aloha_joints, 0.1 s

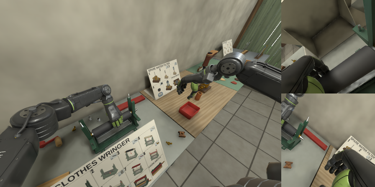R joints 107 84 -91 116 93 -66 8, 434 -341 335, 0 0 -100, 91 41 0, 35, tips 15 22 124, 21 72 125, 4 72 125, -13 73 122, -28 75 109. L joints 83 7 -104 48 120 -87 -120, 512 55 116, 15 6 -99, 91 39 16, 43, tips 14 -17 125, 20 -75 125, 4 -76 126, -13 -76 122, -27 -86 110. Torso joints 473. Base. Head -14 40. Camera 108 -23 670, 75 -19 -64, -25 -97 0
[1.451, 0.130, -1.818, 0.845, 2.087, -1.520, -2.095, 0.45, 0.014, -0.017, 0.125, 0.020, -0.075, 0.125, 0.004, -0.076, 0.126, -0.013, -0.076, 0.122, -0.027, -0.086, 0.110, 1.864, 1.469, -1.595, 2.019, 1.625, -1.157, 0.147, 0.37, 0.015, 0.022, 0.124, 0.021, 0.072, 0.125, 0.004, 0.072, 0.125, -0.013, 0.073, 0.122, -0.028, 0.075, 0.109, 0.473, 0.000, 0.000, 0.000, -0.250, 0.690]

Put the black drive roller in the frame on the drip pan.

[1.455, 0.131, -1.817, 0.848, 2.087, -1.523, -2.094, 0.49, 0.014, -0.014, 0.125, 0.020, -0.078, 0.125, 0.004, -0.079, 0.126, -0.013, -0.079, 0.122, -0.027, -0.089, 0.109, 1.864, 1.469, -1.596, 2.018, 1.625, -1.156, 0.147, 0.37, 0.015, 0.022, 0.124, 0.021, 0.072, 0.125, 0.004, 0.071, 0.125, -0.013, 0.073, 0.122, -0.028, 0.075, 0.109, 0.473, 0.000, 0.000, 0.000, -0.250, 0.690]
